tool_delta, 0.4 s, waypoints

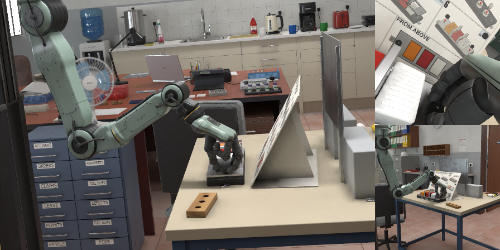R 65 503 1803, 1 100 0, 95 -1 -31, 17, tips 17 38 148, 31 72 149, 7 77 150, -13 51 67. Base. Camera 557, -2 20 98, 100 9 0

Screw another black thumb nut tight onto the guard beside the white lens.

R496501499501500491502t499499500i500501500m500501500r500500500 B500500500
